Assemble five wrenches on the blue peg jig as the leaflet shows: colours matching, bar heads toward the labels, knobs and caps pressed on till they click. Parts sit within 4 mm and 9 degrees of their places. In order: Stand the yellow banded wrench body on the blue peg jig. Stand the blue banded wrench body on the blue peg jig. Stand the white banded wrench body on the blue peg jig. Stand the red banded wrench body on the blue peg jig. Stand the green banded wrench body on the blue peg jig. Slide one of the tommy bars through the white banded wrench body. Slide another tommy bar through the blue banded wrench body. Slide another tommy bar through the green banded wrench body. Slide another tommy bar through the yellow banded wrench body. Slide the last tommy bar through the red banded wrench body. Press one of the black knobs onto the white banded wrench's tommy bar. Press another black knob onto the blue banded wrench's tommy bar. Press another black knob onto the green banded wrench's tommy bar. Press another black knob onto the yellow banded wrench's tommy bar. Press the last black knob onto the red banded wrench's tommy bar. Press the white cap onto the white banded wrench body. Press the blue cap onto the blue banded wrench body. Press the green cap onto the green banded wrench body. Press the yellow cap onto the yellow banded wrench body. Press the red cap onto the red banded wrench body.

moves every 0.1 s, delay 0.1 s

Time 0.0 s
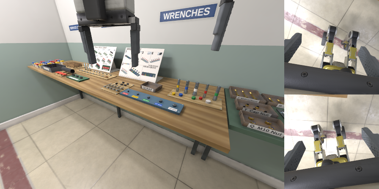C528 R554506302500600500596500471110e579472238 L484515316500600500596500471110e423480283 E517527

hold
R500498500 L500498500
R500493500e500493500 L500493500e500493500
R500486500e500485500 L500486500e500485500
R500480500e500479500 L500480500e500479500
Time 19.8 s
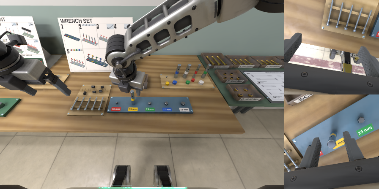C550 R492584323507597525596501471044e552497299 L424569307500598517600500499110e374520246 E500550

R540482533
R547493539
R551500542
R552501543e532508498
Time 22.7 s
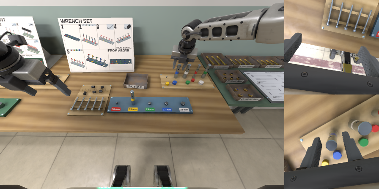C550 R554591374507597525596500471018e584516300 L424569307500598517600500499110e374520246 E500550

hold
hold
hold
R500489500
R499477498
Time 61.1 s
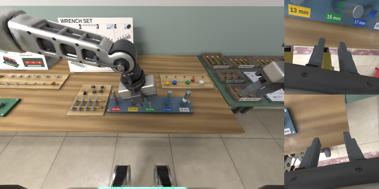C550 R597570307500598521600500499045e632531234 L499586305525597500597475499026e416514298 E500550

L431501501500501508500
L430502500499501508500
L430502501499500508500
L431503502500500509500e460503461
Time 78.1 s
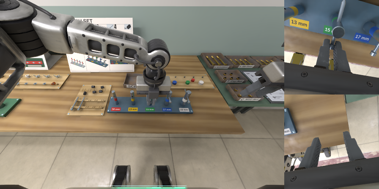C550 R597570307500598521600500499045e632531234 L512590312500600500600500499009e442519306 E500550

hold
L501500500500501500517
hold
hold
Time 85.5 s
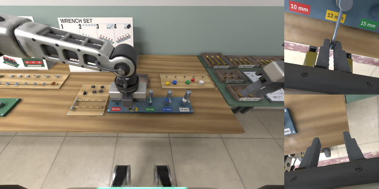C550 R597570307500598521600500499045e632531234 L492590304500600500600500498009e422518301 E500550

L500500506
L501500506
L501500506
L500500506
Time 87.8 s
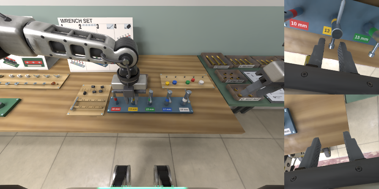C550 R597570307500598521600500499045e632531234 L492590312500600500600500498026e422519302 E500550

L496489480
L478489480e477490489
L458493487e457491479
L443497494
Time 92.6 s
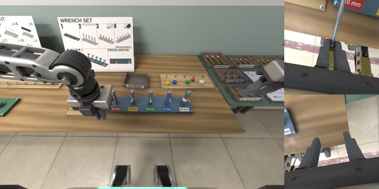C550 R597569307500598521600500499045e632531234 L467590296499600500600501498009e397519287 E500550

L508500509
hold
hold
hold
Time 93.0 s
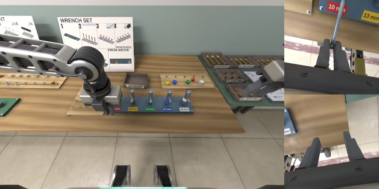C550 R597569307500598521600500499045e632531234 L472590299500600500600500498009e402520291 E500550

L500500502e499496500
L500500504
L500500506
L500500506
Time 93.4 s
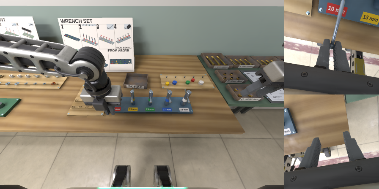C550 R597570307500598521600500499045e632531234 L472590300500600500600500499009e402519291 E500550

L500500506
L500500506
L500500506
L500500505
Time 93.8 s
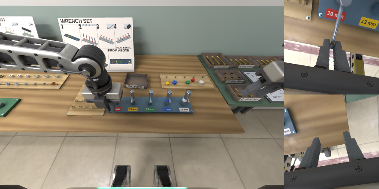C550 R597570307500598521600500499045e632531234 L472590303500600500600500498009e403519291 E500550

L500500505
L501500506
L501500506
L500500506
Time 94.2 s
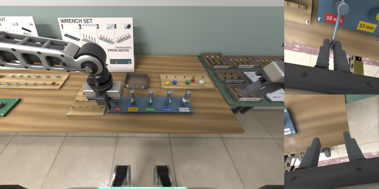C550 R597570307500598521600500499045e632531234 L472590305500600500600500498009e403520292 E500550

L500500506
L500500506
L500500506
L500499506
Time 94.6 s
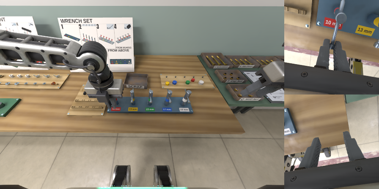C550 R597570307500598521600500499045e632531234 L472590308500600500600500498009e403520292 E500550

L500499506
L500500506
L500500506
L500500506
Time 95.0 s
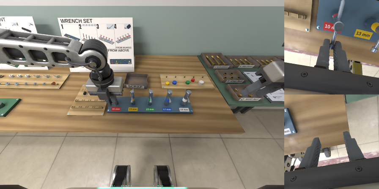C550 R597570307500598521600500499045e632531234 L472590311500600500600500498009e404520292 E500550

L500500506
L500500506
L500500504
hold
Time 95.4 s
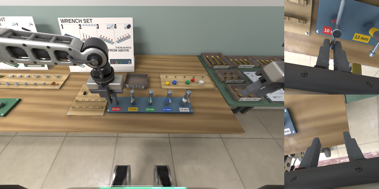C550 R597570307500598521600500499045e632531234 L472590313500600500600500498009e404520293 E500550

hold
L500500500500499500517
hold
hold
hold
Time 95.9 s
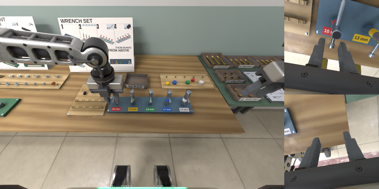C550 R597570307500598521600500499045e632531234 L472590313500600500600500499026e404520293 E500550

hold
hold
R500500500500500500484 L500494491
L497489481
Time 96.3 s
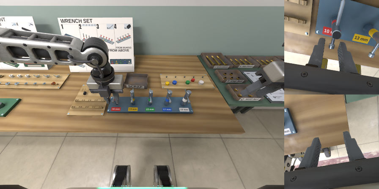C550 R597570307500598521600500499045e632531234 L472590313500600500600500499026e404520292 E500550

L480489480
R498501500500500501500 L460492487500498500500e463497468
R488504500501500504500 L447498500500497500500e460502461
R475510499502500508500 L445505512500496500500e467507463
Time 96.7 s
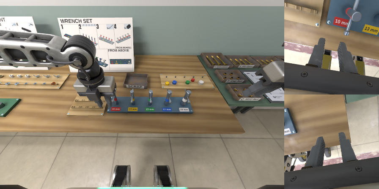C550 R596570307499598521600502499029e632531234 L461586306500600500600500501026e391519281 E500550

R459517499504500514500 L450511527500496500500
R447522499505501518500 L457515539500497500500
R441524499505502521500 L463518545500497501500
R440525499505502521500 L466519547500497501500
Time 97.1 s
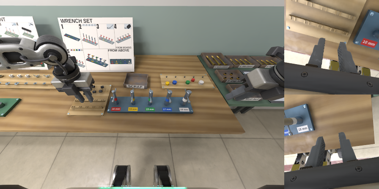C550 R581576307482595526598519499029e632532234 L443590316501600500600499506026e385522274 E500550

R443522499505501520500 L470518545500497500500
R450519499505501518500 L474515540501497500500
R463514499504501514500 L482511529
R475509499502501510500e499501510 L489507519501499501500e503503505
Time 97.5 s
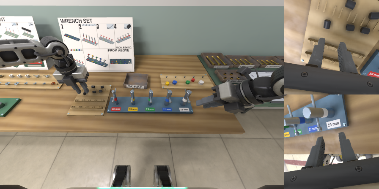C550 R555587306455583533588548499029e632529240 L428598336500600500599500511026e389526279 E500550

R487504499 L495503510e505497506
Le503497504
Re500501500 L501500501500500500500
hold
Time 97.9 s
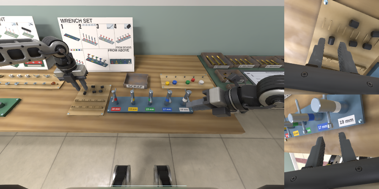C550 R550588306450580534585553499029e632529242 L426599340500600500599500511026e390526280 E500550

L500500500
hold
hold
R500502508 L500508500
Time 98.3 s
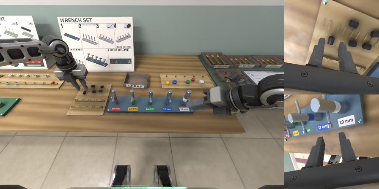C550 R551588306450580534585553499029e632529241 L426598340500600500599500511026e390526280 E500550

R499504516 L500515500
R498505518e497497518 L499518500e500504501
R499504515e497501514 L499515500500501500500e500505503
R500502508 L500507501
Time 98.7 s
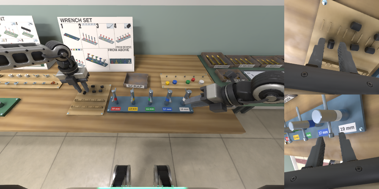C550 R550589311450580534585553499029e631527247 L426603340500600500599500511026e390527281 E500550

hold
L500501500
R500500500
R500500500501500500472 L500500500500500500474
hold
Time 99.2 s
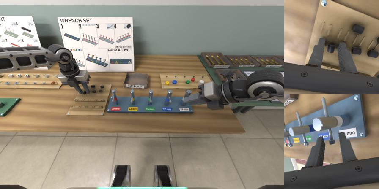C550 R550590313450580534585553499029e630528249 L426606340500600500599500510026e390529281 E500550

hold
hold
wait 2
L500487500500500499500
L504475500500500498500
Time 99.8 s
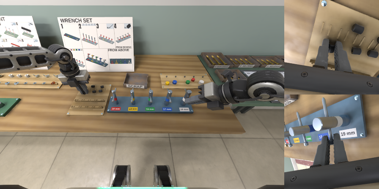C550 R550590313450579535585553499010e631528248 L426606340500600500599500510012e390529281 E500550

L522467500500501495500
L542468501500501493500
L557474501500502492500
L564483501500502491500
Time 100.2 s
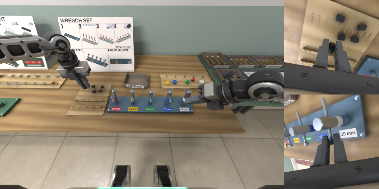C550 R550590313450579535585553499010e631528248 L438592340508600501599492509012e393525283 E500550

L567492500500502490500e524497522
L568497500500501490500
L568499500500501490500
L568500499500502490500
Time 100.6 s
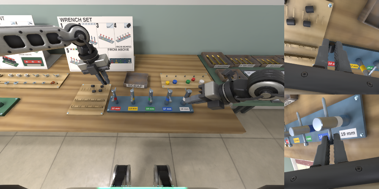C550 R550589313450579535585553499010e631528248 L466588340521598500598479507012e404524293 E500550

L568501499501502491500
L568500500501501491500
L568500500501501490500e538506518
L567500499501502490500e540506516
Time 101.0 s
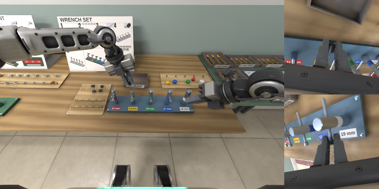C550 R550589313450579535585553499010e631528248 L492588340532595500595468505012e415527300 E500550

L567500499501502491500
L567501500501501491500
L568500500502501490500
L566500500502501490500
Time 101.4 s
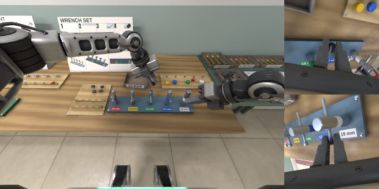C550 R550590313450580535585553499010e631528248 L524589340546589499589454502012e438532306 E500550

L562499499501501491500
L554500497501501493500
L537500492501501495500
L521500489
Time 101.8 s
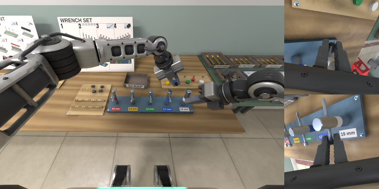C550 R550590313450580535585553499010e630528248 L549589338556583499583444500012e455536306 E500550

L508500492501500499500
hold
hold
hold
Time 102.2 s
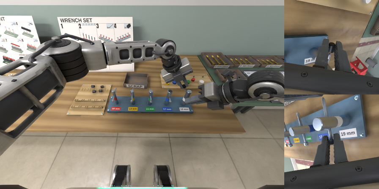C550 R550590313450579535585553500010e631528248 L553588335557582500582443499012e456536306 E500550

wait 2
L501501498
L502501496
L501501493
L500500491
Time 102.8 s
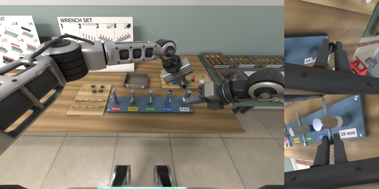C550 R550590313450579535585553499010e631528248 L553589334557582500582443499012e455536306 E500550

L500500494
hold
hold
R500500502 L500500496
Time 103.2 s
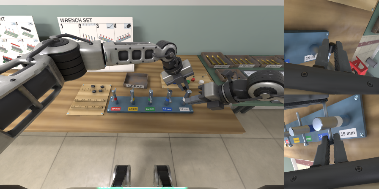C550 R550590313450580535585553499010e631528248 L553589332557582500582443499012e455536306 E500550

R500500503 L500500492e498495501
R500500503 L500500490
R501500505 L501500487
hold
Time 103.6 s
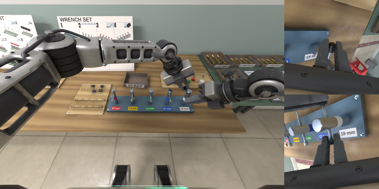C550 R550589313450580533585553499010e630528249 L552587331557582502582443499012e453533306 E500550

hold
R501499505 L502502493
R501499503 L502502496
R501499501 L502502500
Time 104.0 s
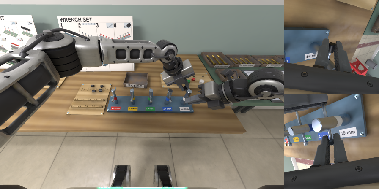C550 R550589313450580534585553499010e631528248 L553588331557582501582443499012e453533306 E500550

R501499499 L501501502
R500500498 L501501503
R499500498
L500500503
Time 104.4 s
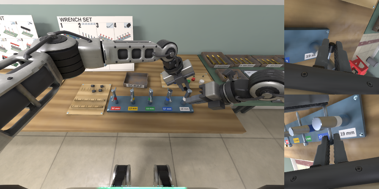C550 R550589313451579536585553499010e631528248 L553588331557582499582443499012e455534306 E500550

hold
hold
R499500499 L500500501
L500500500
R499500500
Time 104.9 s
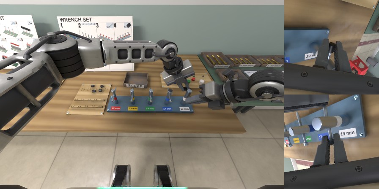C550 R550589313451579535585553499010e631528248 L553588331557582499582443499012e454534306 E500550

hold
hold
R500500500500500500519 L501500500500500500513
hold
hold
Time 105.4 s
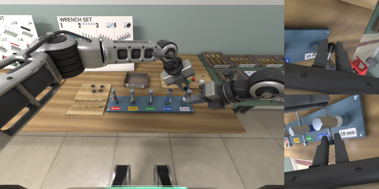C550 R550589313451579535585553499027e631528248 L553588331557582500582443499025e454534306 E500550

hold
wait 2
L500496511
L496493522499499500500
L478493523496494503500
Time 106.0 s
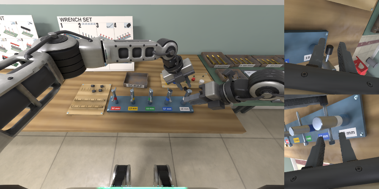C550 R550589313451580535585553499029e631528248 L553587334557582500582443499025e455534306 E500550

L457496517492487506500
L441497510490483508500
L436500504489481509500
L434502501489480509500e455483496
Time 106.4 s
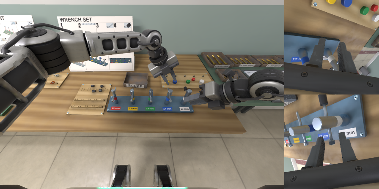C550 R550589313451579535585553499029e631528248 L530585340548588500585453526025e440530306 E500550

L433502500489480509500e454485492
L433501500490479509500e458485490
L433502500491479510500e461488488
L434501500492479510500
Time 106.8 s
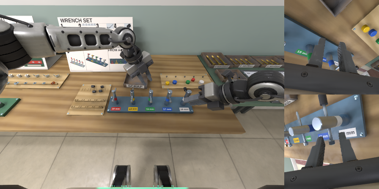C550 R550590313451580535585553499029e631528248 L506586340538592500578467553025e426525304 E500550

L433500500492479510500
L433501500493478509500
L434501501494478509500
L434501501494478510500e472491480
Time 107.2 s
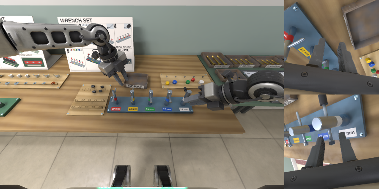C550 R550590313451579535585553499029e631528248 L474587340524597500558486581025e406522294 E500550

R499499498 L434501502495478510500e476491481
R498496487 L435506506496477510500e480497484
R492493477 L438513511497476510500e486502489
R472495482 L447520517498477510500e496504497
